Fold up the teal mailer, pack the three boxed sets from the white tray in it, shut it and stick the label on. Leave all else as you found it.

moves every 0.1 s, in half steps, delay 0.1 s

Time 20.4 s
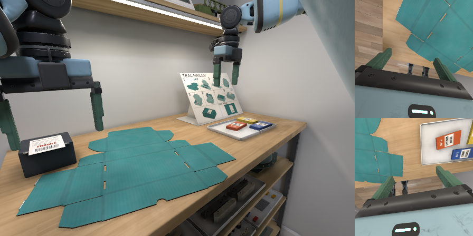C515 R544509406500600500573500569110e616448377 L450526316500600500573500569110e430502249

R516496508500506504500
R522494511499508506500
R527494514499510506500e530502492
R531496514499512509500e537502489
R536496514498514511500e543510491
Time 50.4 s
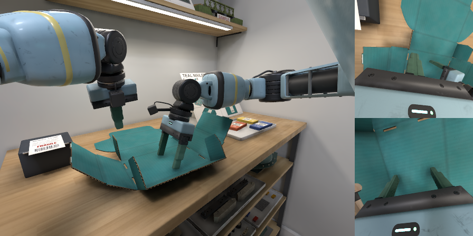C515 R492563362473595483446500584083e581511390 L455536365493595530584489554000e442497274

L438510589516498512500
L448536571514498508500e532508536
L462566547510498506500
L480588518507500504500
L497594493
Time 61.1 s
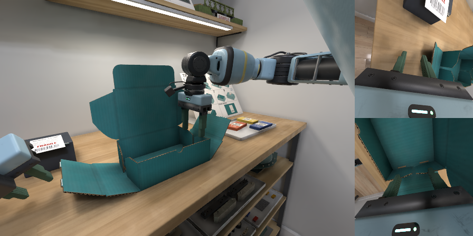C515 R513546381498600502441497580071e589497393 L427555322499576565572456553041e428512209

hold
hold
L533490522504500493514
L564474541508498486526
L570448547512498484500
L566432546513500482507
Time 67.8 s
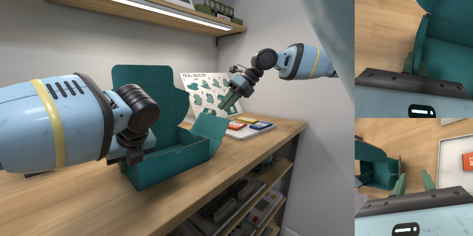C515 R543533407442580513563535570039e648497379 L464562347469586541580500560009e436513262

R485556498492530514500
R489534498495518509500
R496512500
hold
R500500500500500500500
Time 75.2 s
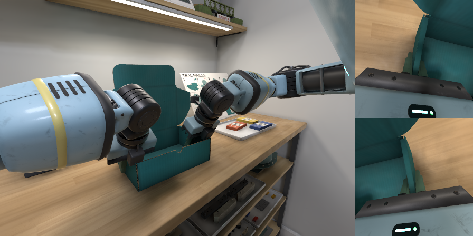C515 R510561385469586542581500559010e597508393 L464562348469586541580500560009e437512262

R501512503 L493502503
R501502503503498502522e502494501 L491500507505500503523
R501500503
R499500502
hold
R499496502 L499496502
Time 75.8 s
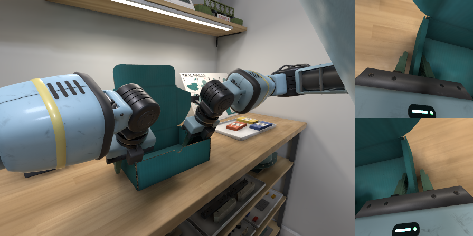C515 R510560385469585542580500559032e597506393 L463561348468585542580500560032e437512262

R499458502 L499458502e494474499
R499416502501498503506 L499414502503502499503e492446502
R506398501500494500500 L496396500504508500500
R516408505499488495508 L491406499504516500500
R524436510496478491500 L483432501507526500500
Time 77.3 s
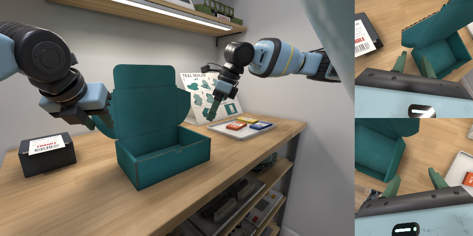C515 R532535393469594511526497597079e626494390 L451530348509572569600493494038e426503235

R547502535496466491503e532494489 L479486497513536498500
R549502543497464493500 L479488497512536500500
R551502551499462495500 L479486497513536501500
R553506564499462495500 L478486494513536501500
R553510576499462497500 L478486494513536501503
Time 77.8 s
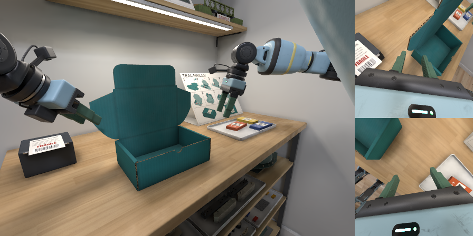C515 R544535403473596499495500600082e632494387 L446527347531564570593495464041e426506232

R554510581500464500500 L480486495512536500500
R557510583500464500500 L481488493511534502500
R557510583501462498500 L489492496508522502500
R556510582503462499500e487496506
R556510582501462498500
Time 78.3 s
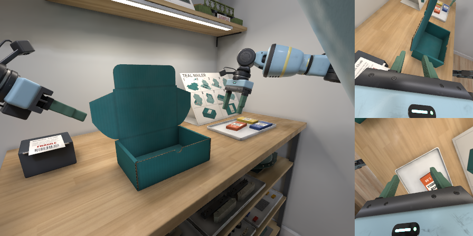C515 R559538424476596489461501592082e634496387 L441523345551557564578500438044e427510236

R556508582501462498500
R556508582501464498500
R552508577503466499500
R533506550503478499500
R512502519
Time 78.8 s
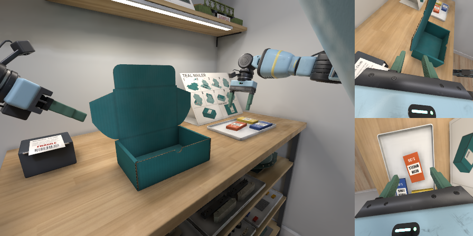C515 R574540446481596482433500574082e624495390 L441523345551557564578500438044e427510236

R501500503501498498500
hold
hold
R495528492500500500497
R491556483500500500493
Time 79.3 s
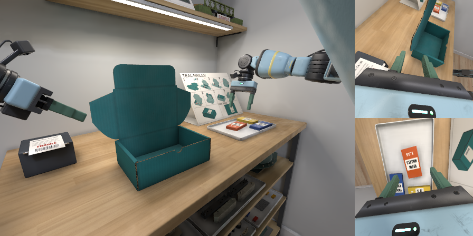C515 R575540448482597482430500571082e622495391 L441523345551557564578500438044e427510236

R489568479500498500500e517518494
R488564481
R489556484
R493544489
R494534494
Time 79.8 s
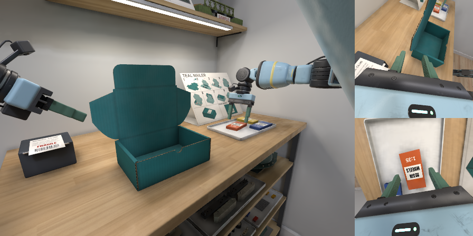C515 R573556444482597482429500571075e625500390 L441523345551557564578500438044e427510236

R496528495
R498516496
hold
hold
R500500500500500500472
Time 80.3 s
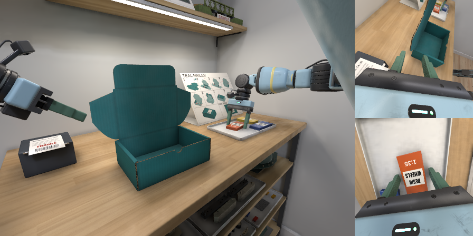C515 R572562443482597482429500571075e625502390 L441523345551557564578501438044e427510236

hold
hold
hold
R500498500
R499482502
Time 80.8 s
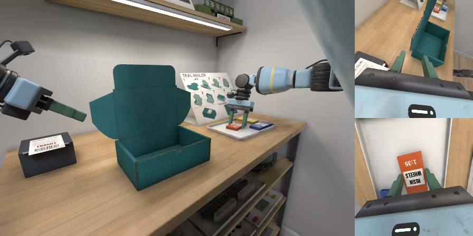C515 R572562443482597482429500571054e625502390 L441523345551557564578500438044e427510236

R499462502
R500438500500500500490
R500420500
R500410500e500466500
R500416500
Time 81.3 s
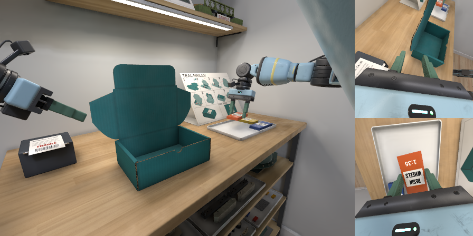C515 R572545443482597482429500571054e626497390 L441523345551557564578500438044e427510236

R500448500
hold
hold
hold
R482498475500516500500
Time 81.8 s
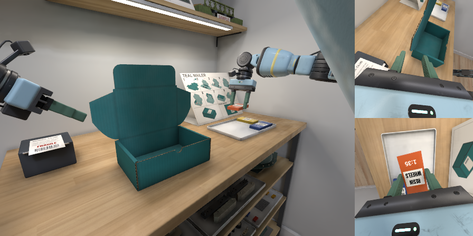C515 R572538443482597481429500571054e625495390 L441524345551557564578500438044e427510236

R465496449500530500500 L498500499
R458494438502536501500
R458494438501536503500
R457496439499536502500
R459496440497536501500
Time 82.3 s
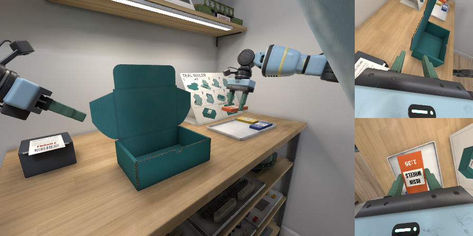C515 R562537429477597488452499588054e633495387 L440523345551557564578500438044e427510236

R459494440499536502500
R459494440499536502500e509490496
R459494440500536500500
R459494440500536500500
R459496440499536502500
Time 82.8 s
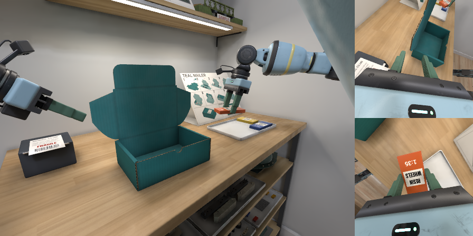C515 R551536413475597496484499599054e635494386 L440523345551557564578500438044e427510236

R459496440499536502500
R457496439498536499500
R451496438498536499500
R443496440500536500500
R435496440499536502500e435488519
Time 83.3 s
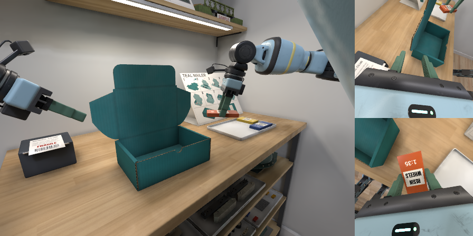C515 R537535395475597506521500598054e626494390 L440524345551557564578500438044e427510236

R428498441499534502500
R420500443500534500500
R416502443500532500500
R415502444500530500500
R415502447500530500500e393488499
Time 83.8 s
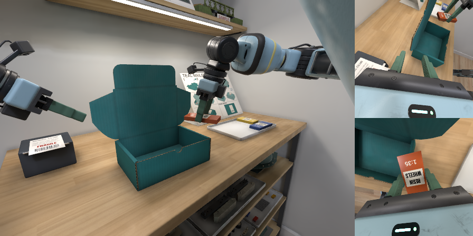C515 R517535381478597512547500588054e606492394 L440524345551557564578500438044e427510236

R415502447501532503500e388486489
R415500444501532503500e392488482
R415502444500530500500
R415506447500528500500
R421518448501528503500
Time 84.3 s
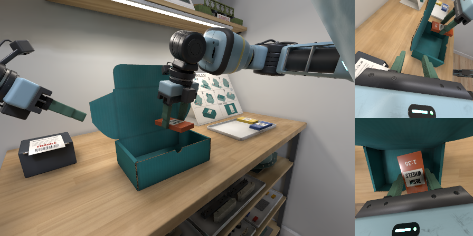C515 R494535366482597518571500571054e576489390 L440523345551557564578500438044e428509236

R440544460501522503500
R462576475500514500500e451532477
R481596489e478542489
R495594497e495548497
R500570500e503538499
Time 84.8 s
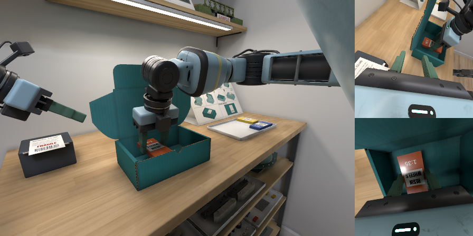C515 R482553359485597521580500560054e558496383 L440523345551557564578501438044e427510236

R503550499500500500513e503528499
R500520500e498508499
hold
hold
hold
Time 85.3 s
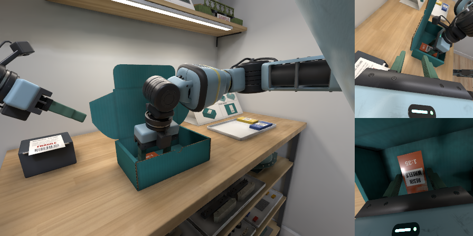C515 R482562359485597521580500560067e558502382 L440524345551557564578500438044e427510236

hold
R500454500
R502408501
R506390506
R519402511500500500503e516448508
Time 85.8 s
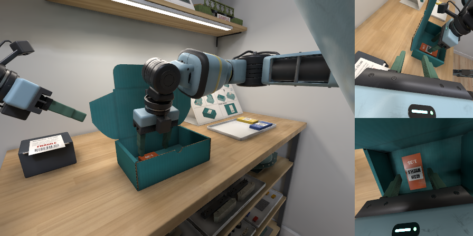C515 R482549359485597521580500560067e559497383 L440523345551557564578500438044e427510236

R545428529e549456523
R572458548500500500506
R587482557
R592494557
R592500557
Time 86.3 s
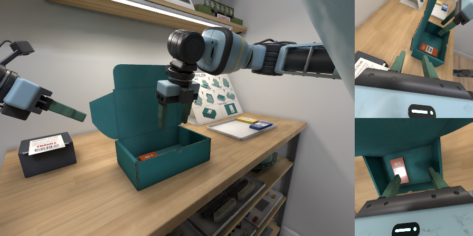C515 R499535370484596521580500560073e574489389 L441524345551557564578500438044e427510236

R591500559499500497505e604502518
R592498560e608502511
R592498560498498499500e610504503
R591500559e610508496
R589498562500500500504e603504487
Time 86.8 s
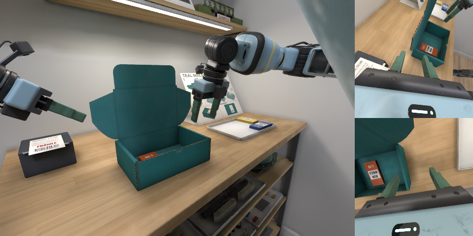C515 R524535386484597520579500561078e604490394 L440524345551557564578500438044e427510236

R587502566
R582504570
R579506575
R575506577501498498500
R573506581
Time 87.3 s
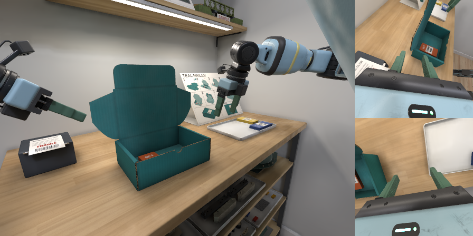C515 R549536406484597520579500561082e633493387 L440524345551557564578500438044e427509236

R572506583
R572508583
R573508581
R573506581
R572506583
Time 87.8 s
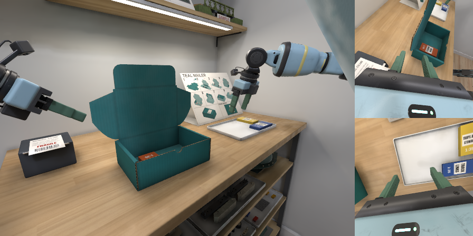C515 R567537426484597520579500562082e643494382 L440523345551557564578500438044e427509236

R572508583
R572508583
R572506583
R572506583
R570508582e487496511
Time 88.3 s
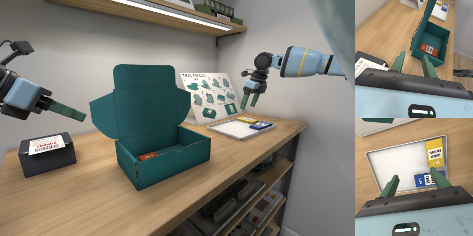C515 R589539451484597520579500562082e646495380 L440523345551557564578501438044e427509236

R566506577501498498500e480494514
R541502548
R514500515
hold
R498500499
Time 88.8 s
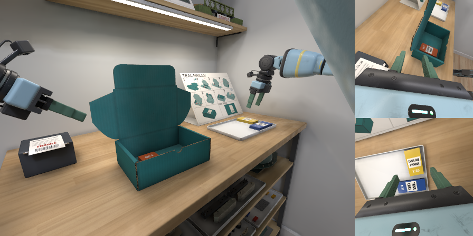C515 R598540461484597520578500562082e643495382 L440523345551557564578501438044e427510236

R499504502500500500482
R495520509
R488538516500502500472
R488548521
R489548519500500500481
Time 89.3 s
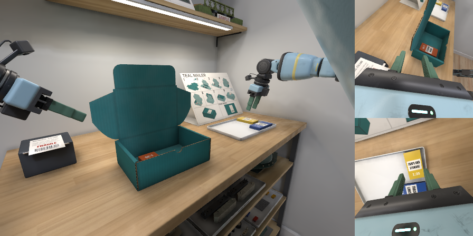C515 R597546463484597520579500562046e641495383 L440523345551557564578500438044e427510236

R490548517
R490550517
R494544510
R495536501
R493520491
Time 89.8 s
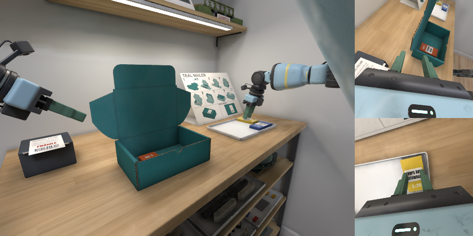C515 R594558467484597520578500562031e635499386 L440524345551557564578500438044e427510236

R486510485
R482510483
R484510484500500500509
R491498488
R497486493498500499523
